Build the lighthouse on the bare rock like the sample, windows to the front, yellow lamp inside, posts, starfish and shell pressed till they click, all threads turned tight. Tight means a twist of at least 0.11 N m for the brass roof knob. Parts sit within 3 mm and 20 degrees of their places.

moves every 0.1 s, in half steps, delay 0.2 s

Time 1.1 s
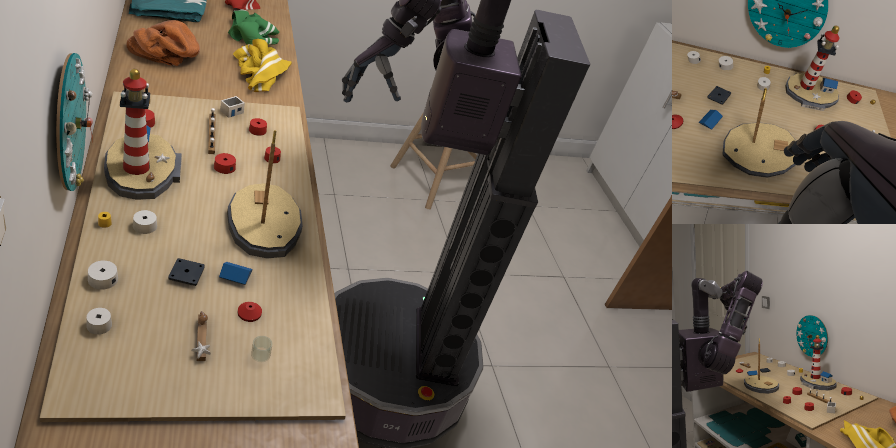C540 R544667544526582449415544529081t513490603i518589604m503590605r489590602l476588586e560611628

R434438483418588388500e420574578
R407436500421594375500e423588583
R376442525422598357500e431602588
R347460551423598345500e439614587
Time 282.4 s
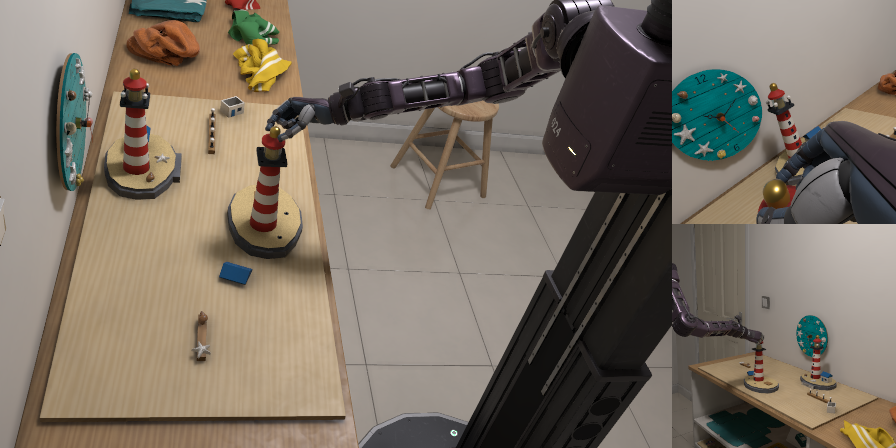C540 R500689536436553444434500575009t513524605i513555606m506536562r492533556l482532550e608655559

Rt501511497i502489497m500500499r500501498l500501499
Rt501517494i503482494m500500497r500500497l500500498
R501500497500502500500t501519493i503480492l501500498
R501498494500514500500t501520493i503480492m500500497r500500498l501500498e505518482
R503498493500528500500m500500497r500500498l501500498
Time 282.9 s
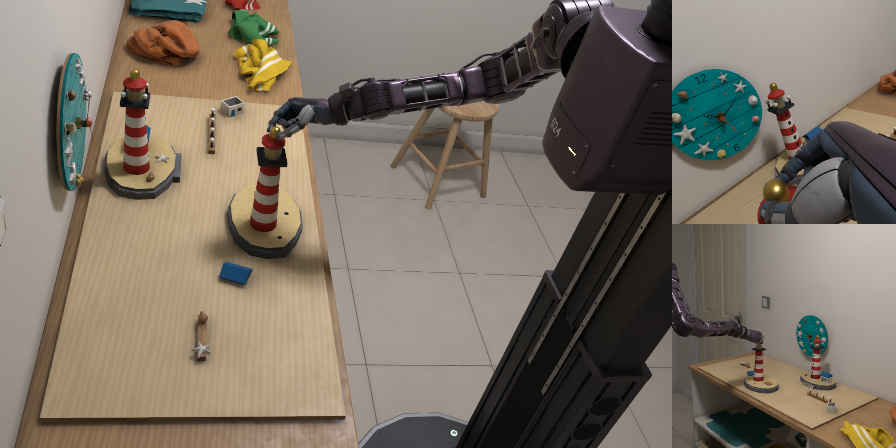C540 R500689536436553444434500575006t513526604i513553606m506536560r492534553l482533548e608655559

R503500493500536500500r500500498l500500498
R503500493500538500500t503519493m500500497r500500498l500500498
R503500493500538500500
R504500495500536500500m500500497r500500498l500500498
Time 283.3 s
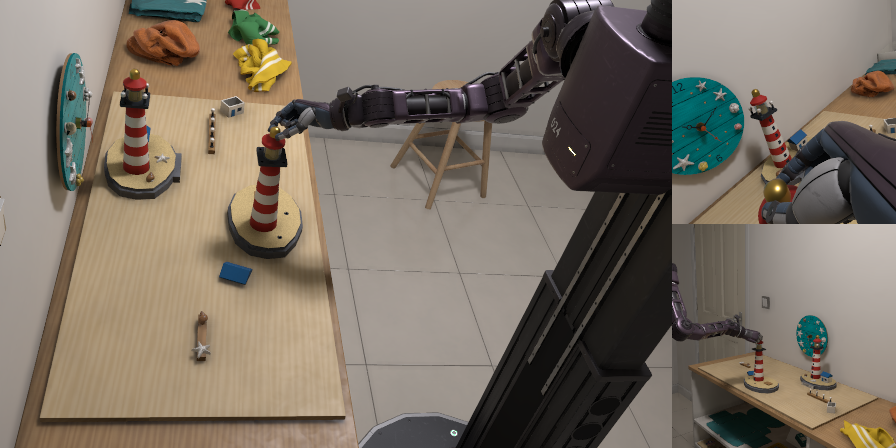C540 R500689536426553458451500587005t511527604i513553605m506536557r492533551l483533546e610664548

R502500496500524500500
Rt504514496i503484495
Rt502504499i501494499m500500501r500500501l500500501
Rt500499500i499501500
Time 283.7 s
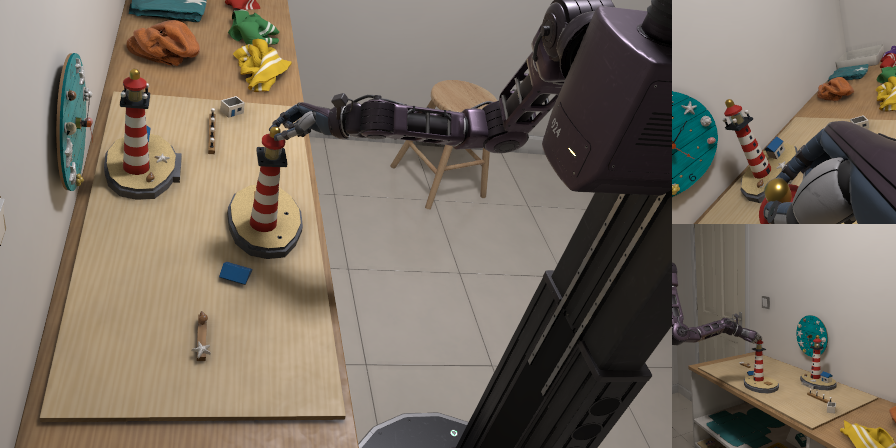C540 R500689535420553471466500594005t510528604i513554606m506536554r492533549l482533544e610670538

Rt500497500i499503499
Rt500495500i500504499
Rt501494500i500505499m500500502r500500502l500500501
Rt502495500i500503500m500500505
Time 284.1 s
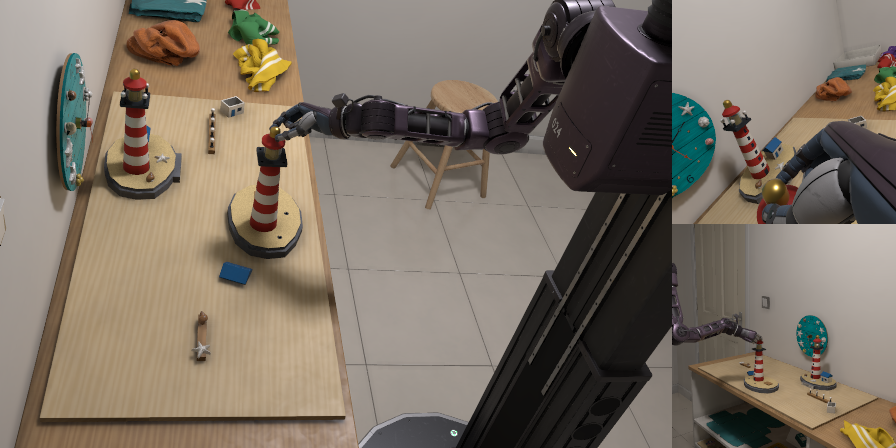C540 R500689536420553471466500594009t511525604i512557606m506536555r492533550l482533545e610670538

Ri500501500m499500505l500501503
Rt501499500i500499500m499500505r500500502l500500503
Rl500500503
Rr500500502
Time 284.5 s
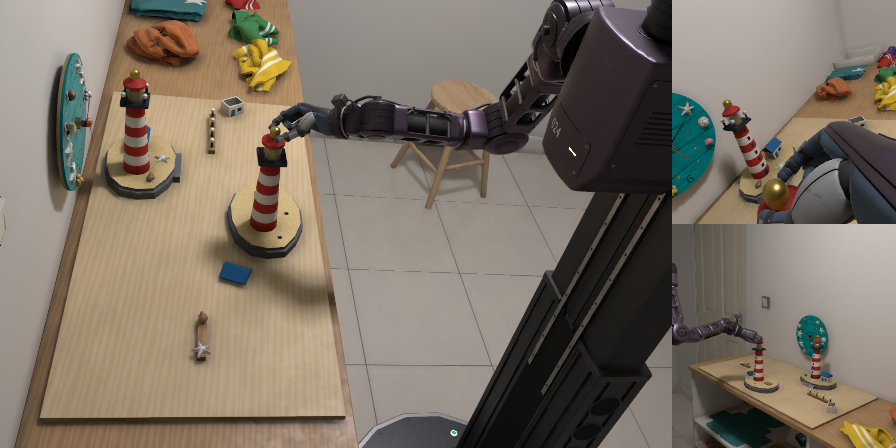C540 R500689536420552471466500594016t512519604i513560605m505536561r492533553l482533548e610670538

hold
Rr499500501l500500501
Rr499501502
R502498499
R503500501
Rt500504500i500495500e500496507
hold
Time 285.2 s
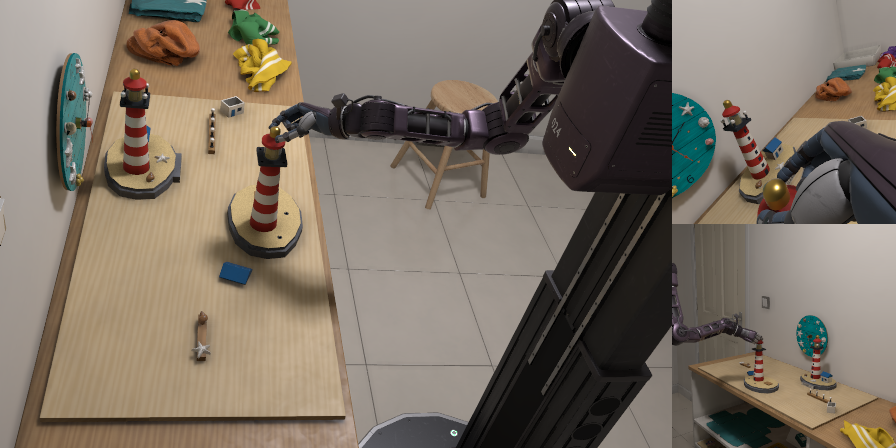C540 R500689536420552471466500594016t512519604i513560605m505536562r491534556l482533550e610670538

Rt500504500i500495500
Rt500504500i500495500
hold
Rt500499500i500499500
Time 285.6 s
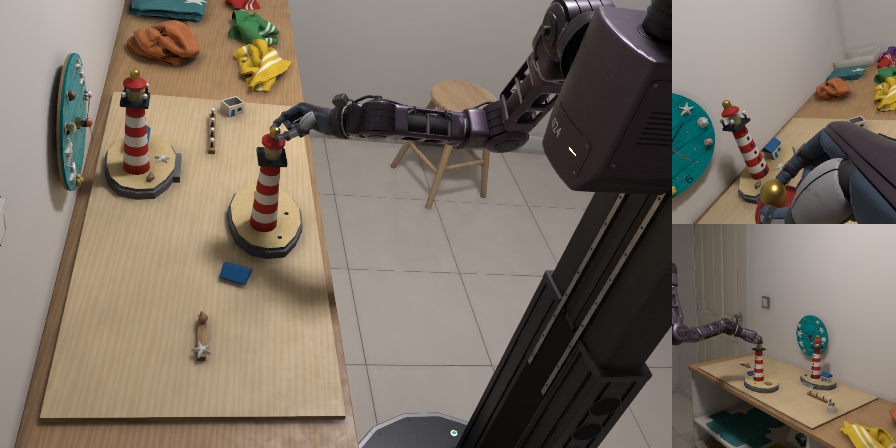C540 R500689536420553471466500594009t512524604i513555606m505536562r491534556l482533550e610670539

Rt501506498i501492497r500500499l501500499
Rt502514496i503485495m500500498r500500497l501500498
Rt502518494i503481493m500500497
Rl501500498
R500498496502508499500t502517494i503482493m500500497r500500498l500500498
R500498493502522499500r500500498
R500498493500532500500t501511497i502488496m500500497r500500498l500500498
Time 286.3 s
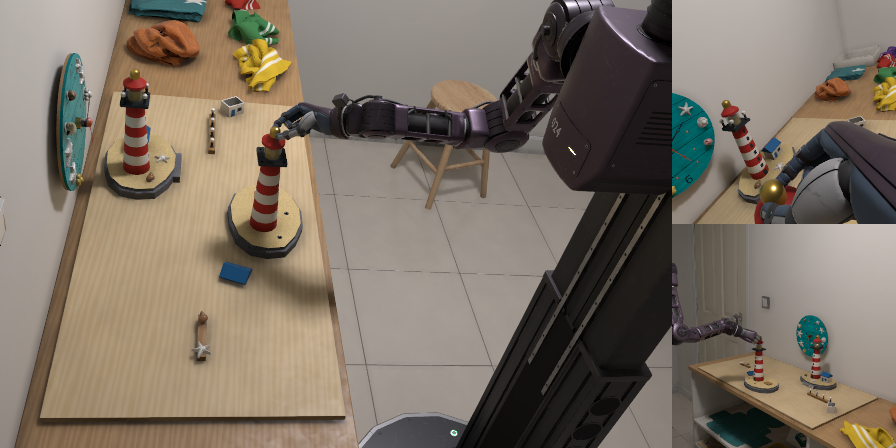C540 R501689536420553471467500594006t512526604i513553605m505536559r491534553l483533548e610670539

R499498491501538502500t502513496i501486495r500500498
R497498492501538502500t502515495i501484494m500500497r500500498l501501498e473522429
R497500492500538500500t504517494i503482493r500500498e469514441
R498500494500530500500m500500498r500501498l500501498e473506462
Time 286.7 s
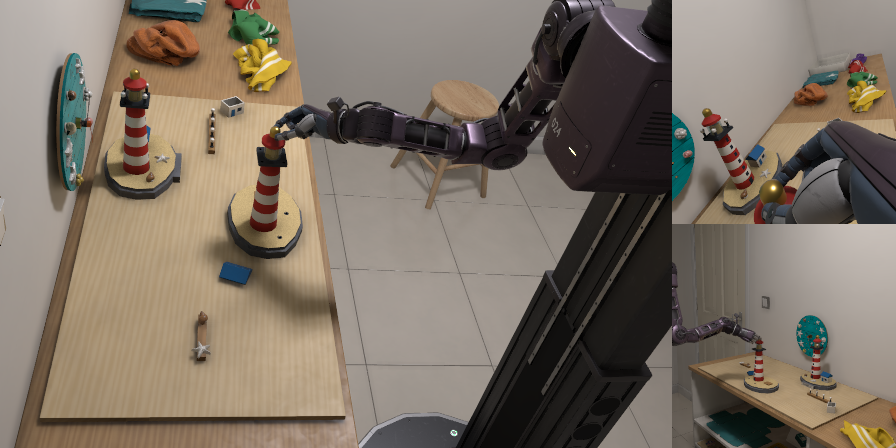C540 R501689536416553486484500599006t511526604i513553605m505536556r492534551l482533546e608674528

R498500497500518500500t505516495m500501498r500501498
Rt502508498i500491497m500501500r500500499
Rt500499500i499500500m500500501r500499501l500500501
Rt500498500i499503500
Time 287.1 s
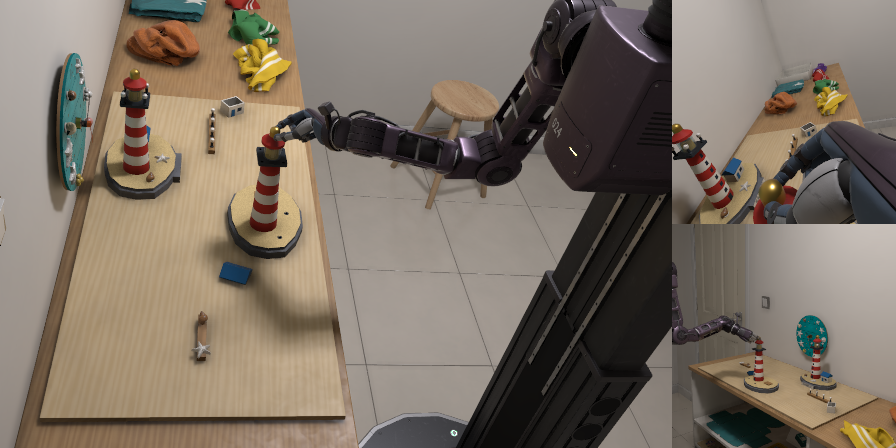C540 R501689535415553503503500600005t511527603i515552605m505537553r492535548l482534544e603676519

Rt500496500i499504500
hold
hold
Ri500501500
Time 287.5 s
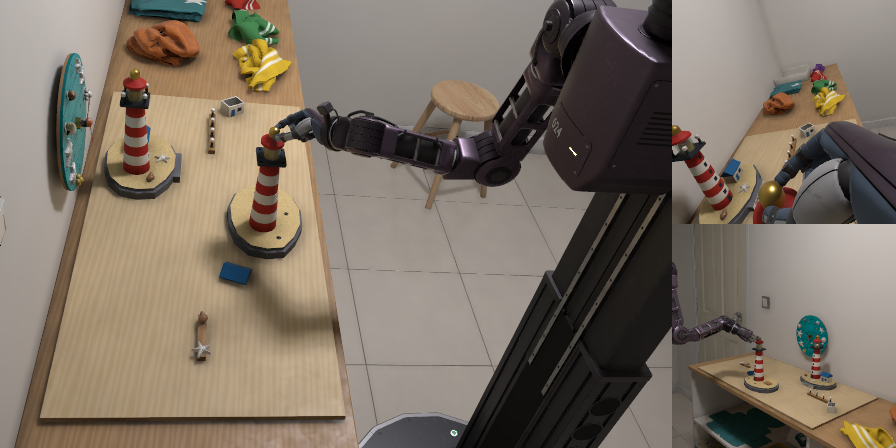C540 R501689536415553503504500600010t510523603i513555605m505537554r492534549l482534544e603676519

hold
R501500497500492500500
R500500500500480500500
R500500504500468500500t501500500i500501500m500500503r500500502l501499502
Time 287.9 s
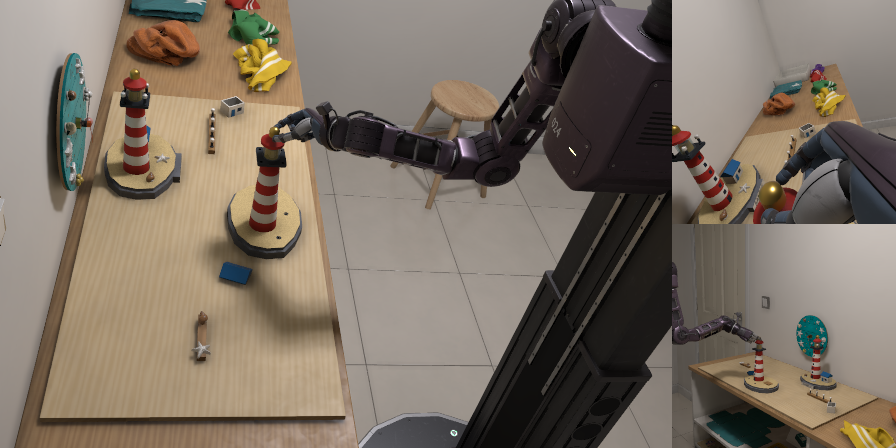C540 R500689536415553503504500600013t510522603i513557605m505537554r492534549l482534545e603676519

R500498504500464500500t502499501m500500505r500499502l500499503
R500498504500462500500i500501500m500500505r500501504l500499503
R499498503500462500500t502499501i500501500m500500502r500501503l500499503e518468579
R499498503500462500500t501499500m500500502r500501503
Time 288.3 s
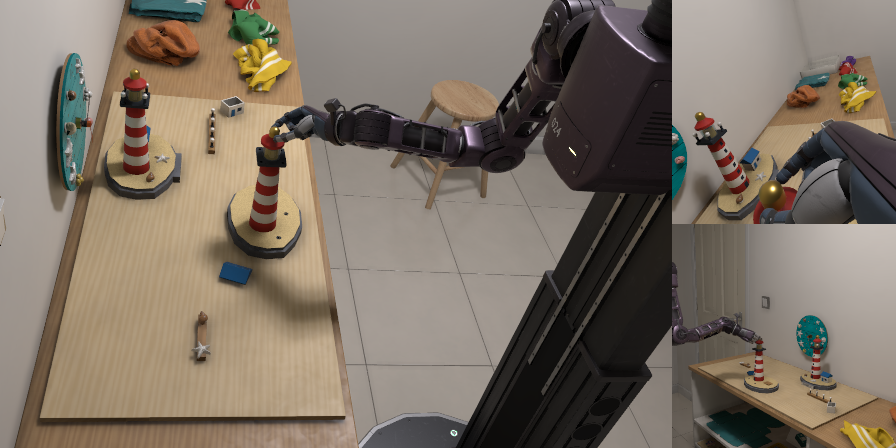C540 R500689536417553483480500598014t512521604i513558605m505536559r492533552l482533547e608673531

R499500503500462500500m500500502
R499500503500462500500l500500501
R498500501500462500500m500500502r500500501
R497500502500462500500
